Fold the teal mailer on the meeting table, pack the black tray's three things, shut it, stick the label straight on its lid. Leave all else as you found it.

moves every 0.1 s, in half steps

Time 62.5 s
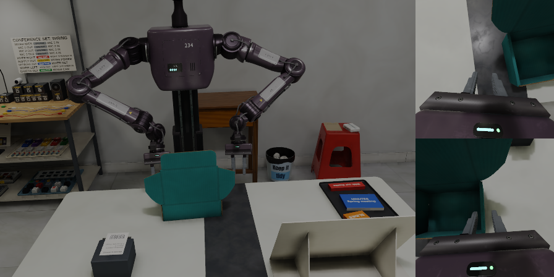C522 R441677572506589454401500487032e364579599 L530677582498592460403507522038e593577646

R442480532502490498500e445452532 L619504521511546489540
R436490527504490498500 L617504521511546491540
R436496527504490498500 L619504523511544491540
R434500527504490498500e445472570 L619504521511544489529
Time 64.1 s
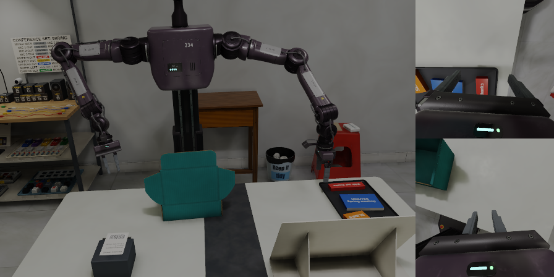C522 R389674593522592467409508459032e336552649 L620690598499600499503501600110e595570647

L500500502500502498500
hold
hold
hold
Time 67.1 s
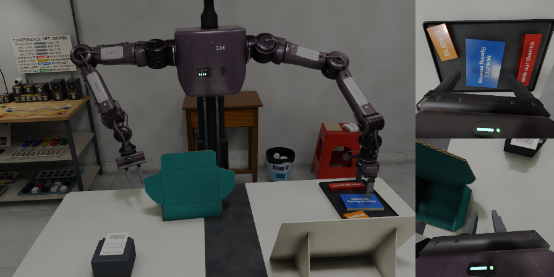C522 R421674561523592468409508458032e369552617 L653691566500600500505500600110e628570616

hold
hold
L496528496
L495556492
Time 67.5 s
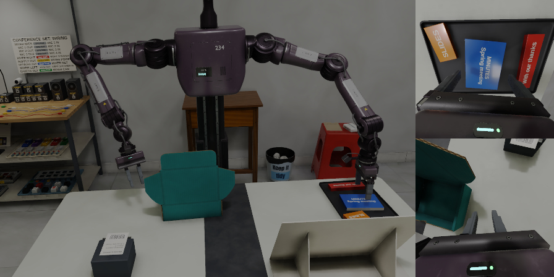C522 R421674562523592468409508458032e369552617 L653695566500600500505500600110e627572614

L494556494
L500540500
L500530504
L498524504500500500460
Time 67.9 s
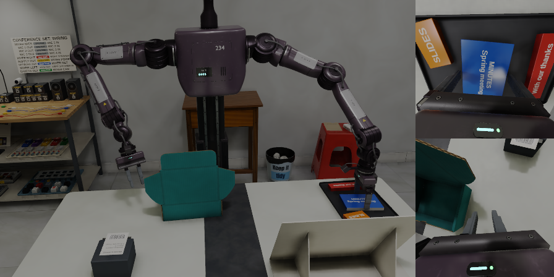C522 R421674562523592468409508458032e369552617 L653704565500600500505500600110e624580609

L498514502500500500460
L500506500500500500460
hold
hold
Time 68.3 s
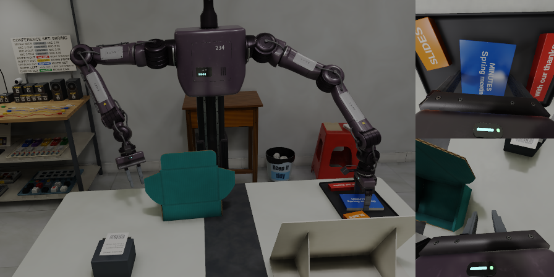C522 R421674562523592468409508458032e369552617 L653706565500600500505500600105e622582608

L500498502500500498490
L500498502500500498490
L500498502500500500490
hold
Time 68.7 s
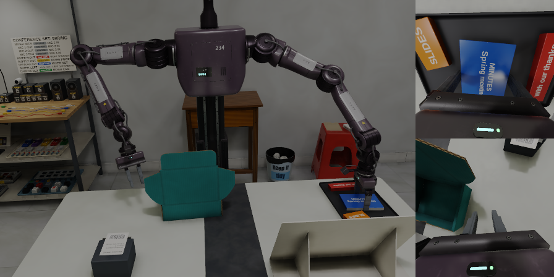C522 R421674562523592468409508458032e369552617 L653706565500600500505500600104e622582608

hold
L498454502
L494410502
L475392506
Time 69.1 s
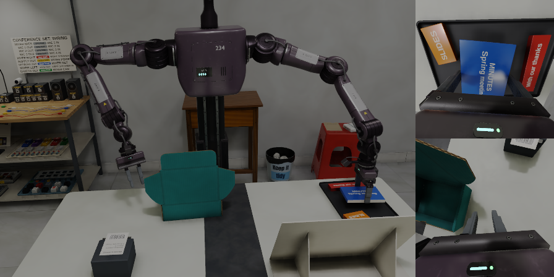C522 R421674562523592468409508458032e369552617 L652694565500600500505500600104e626574613

L447402512500498502500
L417436514
L391470516500498502500
L378486517500498504500
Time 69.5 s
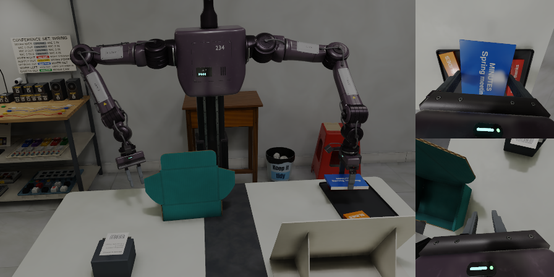C522 R421674562523592468409508458032e369552617 L632682568500600500504500600104e631562623

L380490519500498504500
L380492521500498504500
L380492521500496504500
L380494521
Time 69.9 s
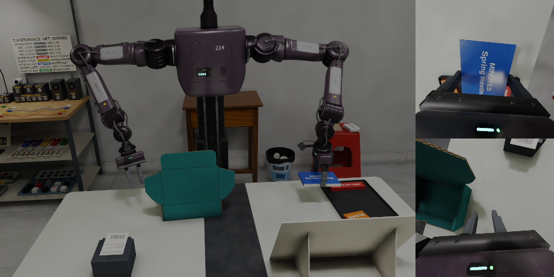C522 R421674562523592468409508458032e369552617 L605680573497600499501501600104e631561624

L380494519500498504500
L380492519502498504500
L380492521502498502500e490536467
L380492519500498502500e487542461
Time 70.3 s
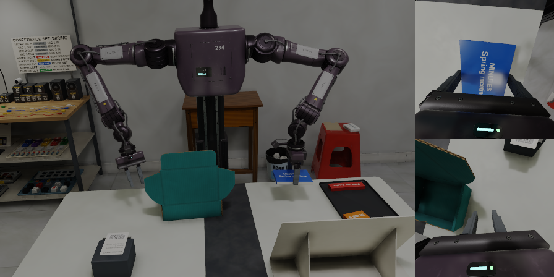C522 R421674562523592468409508458032e369552617 L578679577495600500499500600104e629567620

L380492517500496504500e481550456
L380492521
L382492519500498502500
L380494521500498504500
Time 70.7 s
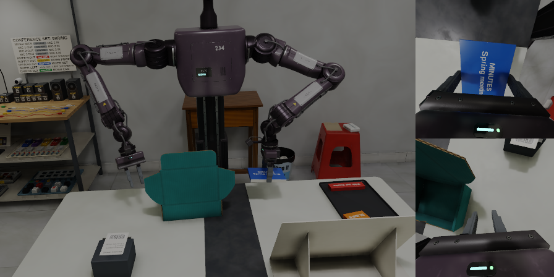C522 R421674562523592468409508458032e369552618 L552677580493600500497500600104e623580609

L384492519500498504500
L404492517500498502500
L431496513500498502500
L463498509
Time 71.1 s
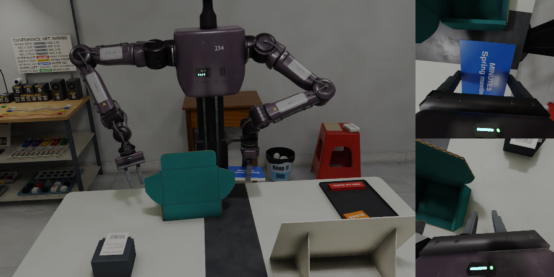C522 R420674562523592468409508458032e369552618 L532676583492600499496500600104e612594599

hold
hold
hold
hold
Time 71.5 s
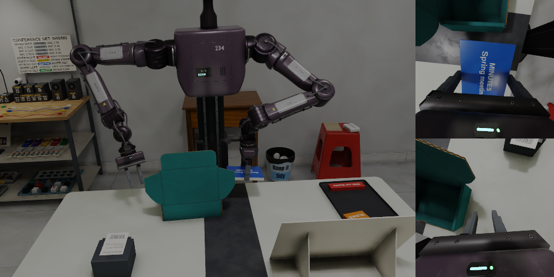C522 R421674562523592468409508458032e369552618 L532676584491600499496500600104e611595598

hold
hold
L504500502
hold
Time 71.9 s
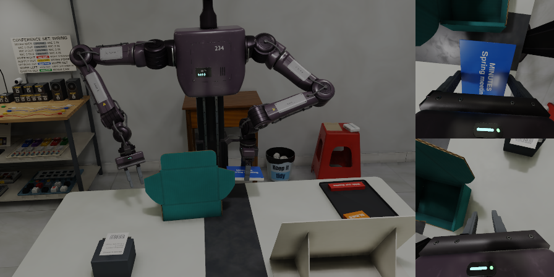C522 R421674562523592468409508458032e369552618 L533677584491600499496500600104e611594598

hold
hold
B500498500
B501494500
B501492500
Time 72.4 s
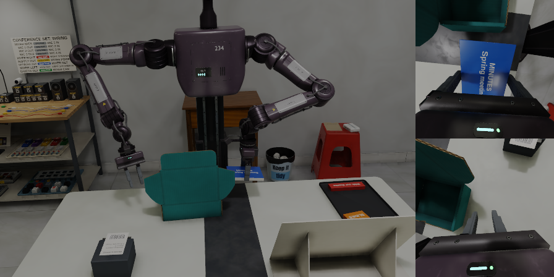C522 R420674562523592468409508458032e368552617 L532677583491600499496500600104e610594598

L498498500500498500500
hold
hold
hold
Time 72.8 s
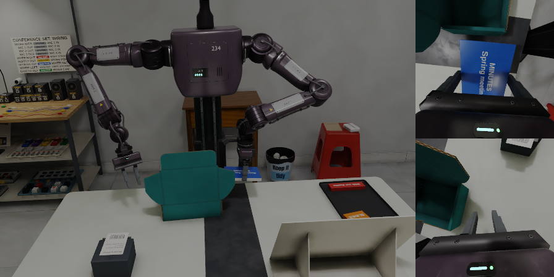C522 R418674561523592468409508458032e367552617 L530677583491600499495500600104e609594598

hold
L498498502
hold
hold
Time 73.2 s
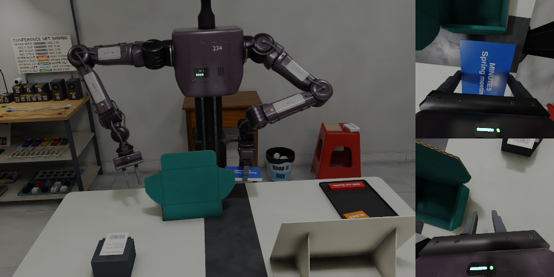C522 R418674561523592468409508458032e367552617 L530677583491600499495500600104e609594598

hold
hold
L460502493500498502500
L415504486500496504500
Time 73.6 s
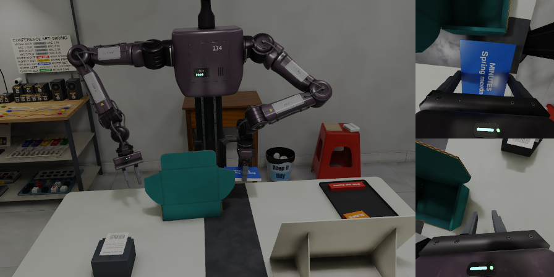C522 R418674561523592468409508458032e367552617 L529677583491600499494500600104e606596596

L391504480500496504500e409534425
L385504479500496504500e402510410
L385502479500498504500e396504420
L387502481500498504500e395500436
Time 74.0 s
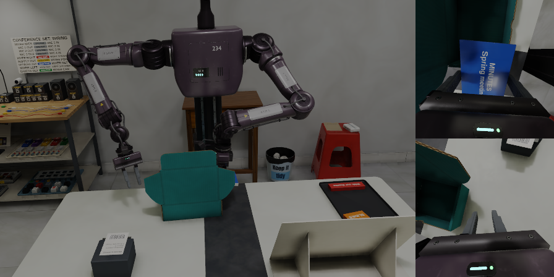C522 R418674561523592468409508459032e367552617 L502678577488599499491500600104e584601579

L389504480498496504500e393504454
L393504480e396508472
L411502485500500502500
L433500489
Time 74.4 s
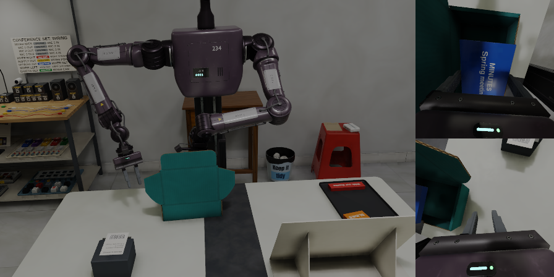C522 R418674561523592468409508458032e367552617 L478680573487599499490500599104e562603572

L464500495
hold
hold
hold
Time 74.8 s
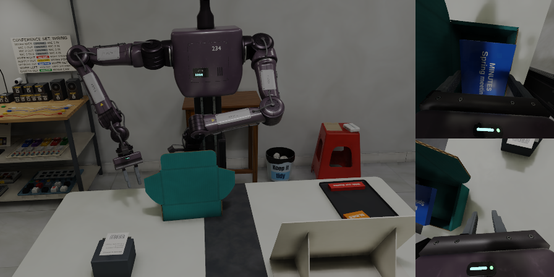C522 R418674561523592468409508458032e367552617 L473680572486599499490500599104e557603572

hold
hold
L506538496501504492500
L511580493501508484500
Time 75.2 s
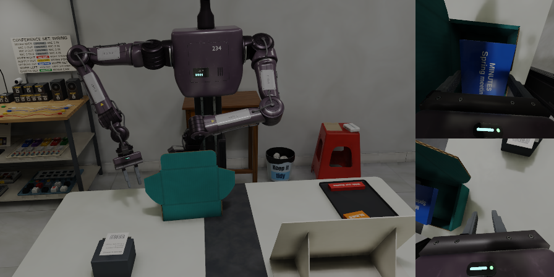C522 R418674561523592468409508458032e367552617 L474684572489599499491500600104e556603572

L508588497501506484500
L504576500499502486500
L502562502499500490500
L502546500
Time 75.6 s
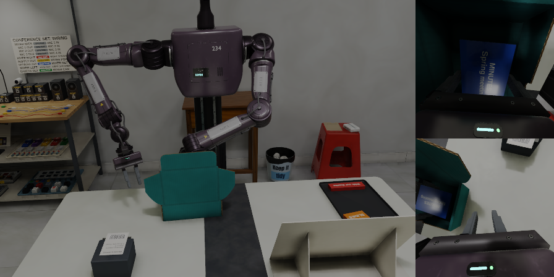C522 R418674561523592468409508458032e367552617 L475702571500600500494500600104e546606576

L502528502
L504514502500500502510
L504506502
hold
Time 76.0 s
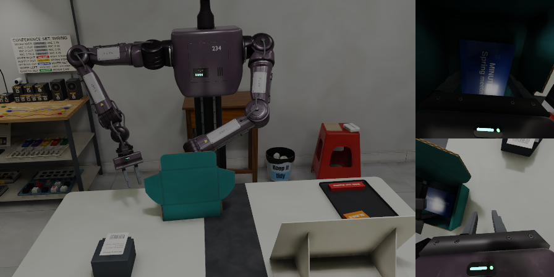C522 R418674561523592468409508458032e367552617 L475706571500600500494500600104e545607577

hold
hold
hold
hold
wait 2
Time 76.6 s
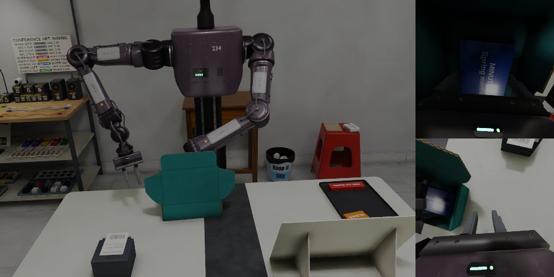C522 R418674561523592468409508458032e367552617 L475706571500600500494500600110e545607577

L500454502
L502408502e514478475
L504384500500500502500e520472469
L514382501500500506500e529456458
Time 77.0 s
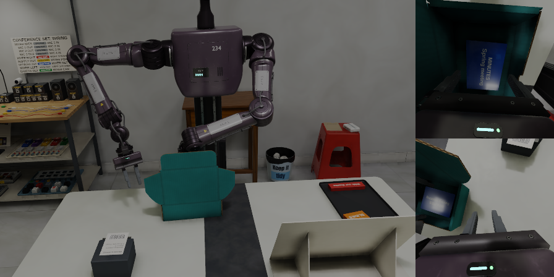C522 R418674561523592468409508458032e367552617 L475690571499600500494500600110e549603573

L550404506499500510500e566436445
L589436513499500514500e608426452
L613470519501500516500e641446487
L625492521501502516460e658468528
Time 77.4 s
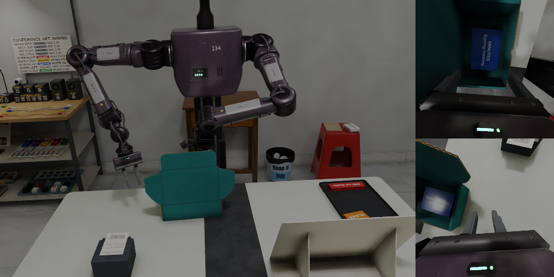C522 R418674561523592468409508458032e367552617 L491675573489599499494500600110e572590565

L627502522499500514460e658472556
L625504521499500512460e647462573
L623506521e626456580
L621506519500500498500e601454576
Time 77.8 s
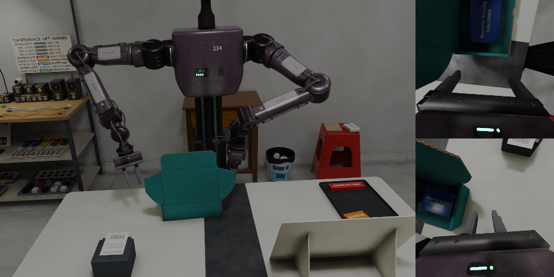C522 R419674561523592468409508458032e367552617 L516676577480598498494500600110e604582580

L621504519500500494460
L623504519500500494461
L625504519500500496500
L625504519500500496500
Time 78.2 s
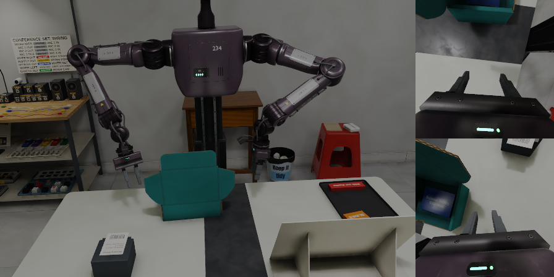C522 R418674561523592468409508458032e367552617 L546677581484599499494500600070e621571600

L625504519500500494500
L623504519500500494500
L623504519500500494500
L623504519500500494500
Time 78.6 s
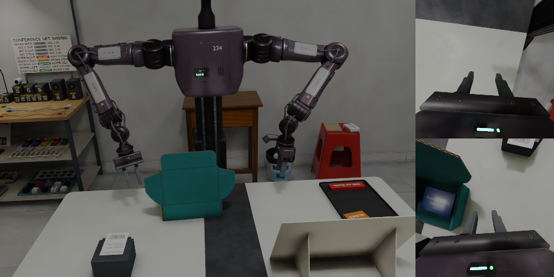C522 R419674561523592468409508458032e367552617 L574678585488599499494500600050e628560620

L623504519500500494500
L623504519500500494500
L623504519500500494500
L623502519500500494500
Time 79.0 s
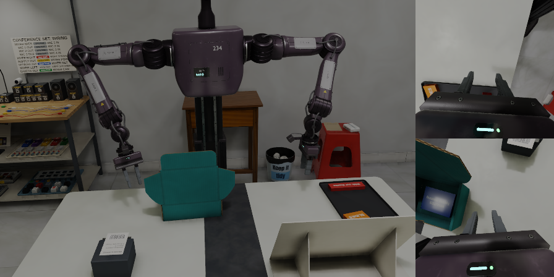C522 R419674561523592468409508458032e367552617 L601679589492600500494500600050e629553633

L621502521500500494500e497484534
L621504519e498494524
L621504519500500494500
L621504519500500494500
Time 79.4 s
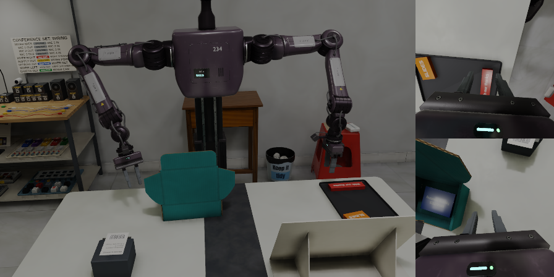C522 R419674561523592468409508458032e367553618 L629680593496600500495500600050e628551638

L619514519500500494500
L609526516498500494500
L571544513
L534552507
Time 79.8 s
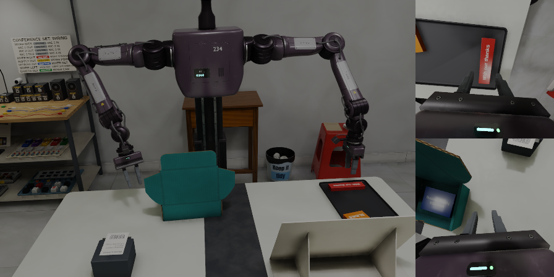C522 R419674561523592468409508458032e367553618 L651686596499600500495500600050e629554633

L510532503500500498500
L500508502
L498498502
hold
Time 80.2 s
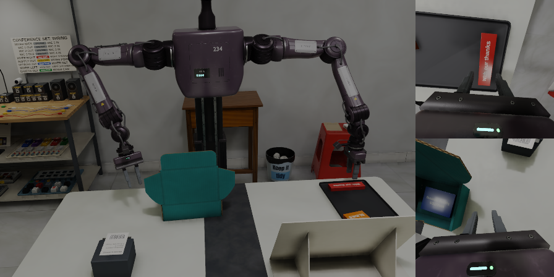C522 R419674561523592468409508458032e367553618 L653691596499600500495500600050e629557629

hold
hold
L498498500
hold
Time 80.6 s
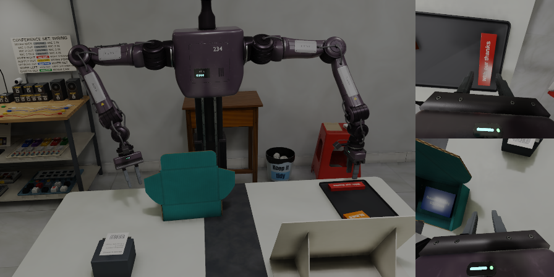C522 R419674561523592468409508458032e367553618 L653691596499600500495500600050e629557629

hold
L498498502
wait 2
L484530505e500512476
L471558506e497528458
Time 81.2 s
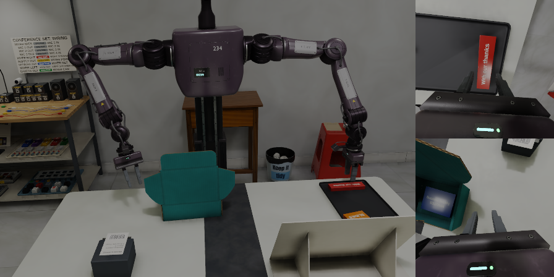C522 R419674561523592468409508458032e367552617 L650695597499600500495500600050e629558628

L480556502
L492540503
L498530504
L500524502500500498460
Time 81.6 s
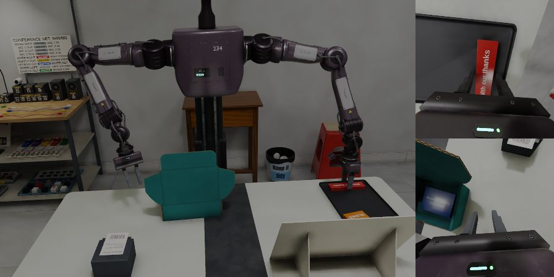C522 R419674561523592468409508458032e367552617 L649704597500600500495500600050e628565620

L500516502500500498460
L498506502500500500460
L498500502
hold
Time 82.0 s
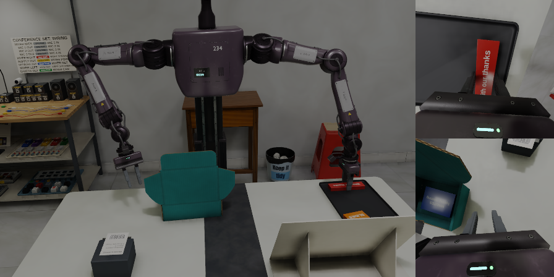C522 R419674561523592468409508458032e367552617 L649706597500600500495500600039e627566619

L498500502500500500461
hold
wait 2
L498452500
L494404500
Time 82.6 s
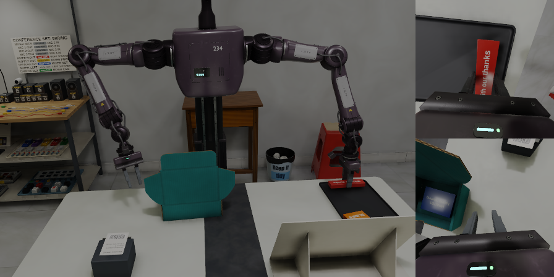C522 R419674561523592468409508458032e367552617 L648699597500600500495500600038e628563621

L468392500
L434404495500500502500
L403436487500500504500
L381470481500500504500
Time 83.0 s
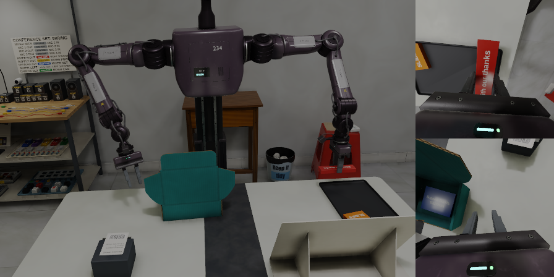C522 R419674562523592468409508459032e367552617 L632682595498600500494500600038e628551637

L373488478500500504500
L371492480500500506500
L369492482500500506500
L371492482500500504500
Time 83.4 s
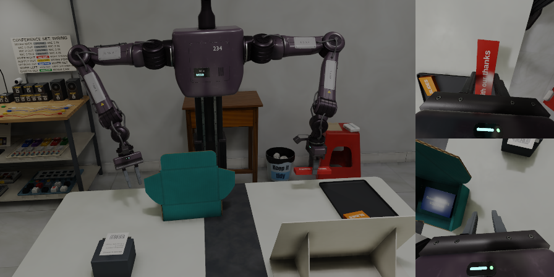C522 R419674561523592468409508458032e367552617 L603680590495600500494500600038e629553634

L371492482500500504500
L371492482500500504500
L371492482500500506500e492536421
L371492482e487542411
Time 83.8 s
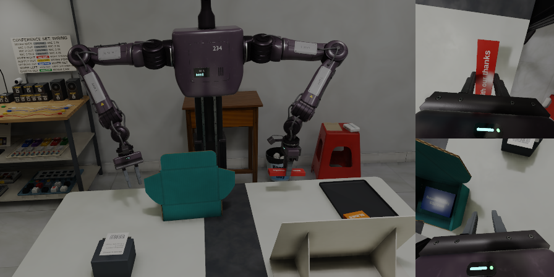C522 R419674561523592468409508458032e367552617 L578679586492600500494500600038e629560621

L375490479500500504500e477546404
L371492484500500506500e461552399
L371492482e452552392
L373494484500500504500e436554391
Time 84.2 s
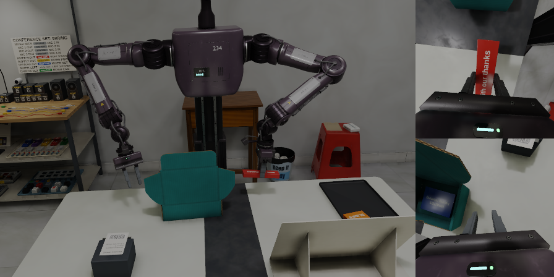C522 R419674561523592468409508458032e367552617 L546678581489599499494500600038e621571598

L373494482500500504500
L371498482500500504500
L371502482500500504500
L373504482e387546427
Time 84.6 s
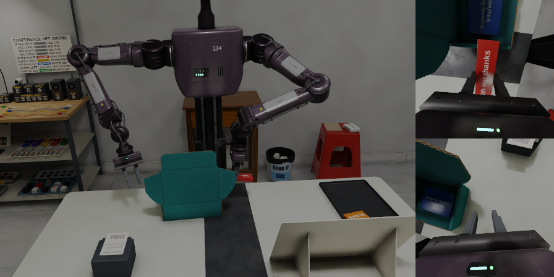C522 R418674561523592468409508458032e367552617 L517678577487599499494500600038e601584577

L373504484500500502500e380538437
L373504486e375534450
L373504484e374530464
L379504485e377522477
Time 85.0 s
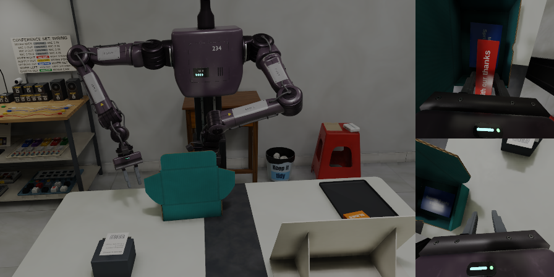C522 R418674561523592468409508458032e367552617 L488679572487599499494500600038e573591566

L399504488e399512486
L426502492
L462498497
hold
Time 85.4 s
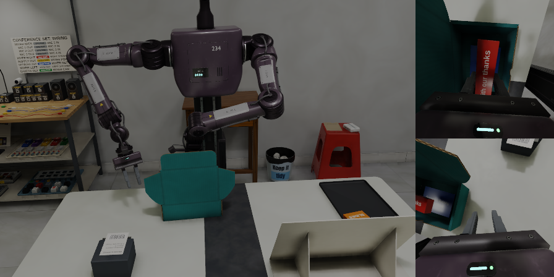C522 R418674561523592468409508459032e367552617 L474680571486599499494500600038e556593564

hold
hold
hold
hold
